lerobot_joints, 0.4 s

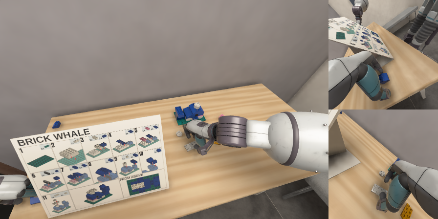R joints 108 50 -104 130 37 -54 59, 571 -52 34, -1 0 -100, 80 60 -1, 22, tips 24 28 133, 25 88 135, 8 54 93. L joints 109 124 -114 128 116 -49 -85, 246 503 24, 0 1 -100, -40 92 1, 41, tips 21 -16 153, 22 -100 154, 9 -55 93. Torso joints 401. Base. Head 11 46. Camera 227 16 593, 68 13 -72, 19 -98 0
{"right_j1.pos": 108.0, "right_j2.pos": 50.5, "right_j3.pos": -104.0, "right_j4.pos": 129.5, "right_j5.pos": 37.5, "right_j6.pos": -54.2, "right_j7.pos": 59.0, "right_grip.pos": 19, "right_thumb_x.pos": 24.2, "right_thumb_y.pos": 28.4, "right_thumb_z.pos": 133.1, "right_index_x.pos": 25.2, "right_index_y.pos": 88.1, "right_index_z.pos": 134.9, "right_middle_x.pos": 8.5, "right_middle_y.pos": 54.1, "right_middle_z.pos": 93.0, "left_j1.pos": 109.5, "left_j2.pos": 124.5, "left_j3.pos": -114.2, "left_j4.pos": 127.9, "left_j5.pos": 116.3, "left_j6.pos": -49.0, "left_j7.pos": -85.5, "left_grip.pos": 34, "left_thumb_x.pos": 21.0, "left_thumb_y.pos": -16.0, "left_thumb_z.pos": 152.7, "left_index_x.pos": 21.6, "left_index_y.pos": -99.9, "left_index_z.pos": 154.2, "left_middle_x.pos": 8.6, "left_middle_y.pos": -54.6, "left_middle_z.pos": 93.0, "t1.pos": 401.5, "forward.pos": 0.0, "left.pos": 0.0, "turn_left.pos": 0.0, "pan.pos": 10.8, "tilt.pos": 46.2}

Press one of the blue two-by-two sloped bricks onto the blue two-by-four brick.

{"right_j1.pos": 108.0, "right_j2.pos": 50.5, "right_j3.pos": -103.9, "right_j4.pos": 129.5, "right_j5.pos": 37.5, "right_j6.pos": -54.2, "right_j7.pos": 58.9, "right_grip.pos": 19, "right_thumb_x.pos": 24.2, "right_thumb_y.pos": 28.3, "right_thumb_z.pos": 133.1, "right_index_x.pos": 25.2, "right_index_y.pos": 88.1, "right_index_z.pos": 135.6, "right_middle_x.pos": 7.8, "right_middle_y.pos": 54.1, "right_middle_z.pos": 93.2, "left_j1.pos": 109.6, "left_j2.pos": 124.3, "left_j3.pos": -114.6, "left_j4.pos": 127.7, "left_j5.pos": 116.1, "left_j6.pos": -48.6, "left_j7.pos": -85.7, "left_grip.pos": 32, "left_thumb_x.pos": 21.0, "left_thumb_y.pos": -19.0, "left_thumb_z.pos": 152.8, "left_index_x.pos": 21.6, "left_index_y.pos": -97.9, "left_index_z.pos": 154.2, "left_middle_x.pos": 8.6, "left_middle_y.pos": -54.3, "left_middle_z.pos": 92.3, "t1.pos": 401.5, "forward.pos": 0.0, "left.pos": 0.0, "turn_left.pos": 0.0, "pan.pos": 10.7, "tilt.pos": 46.3}
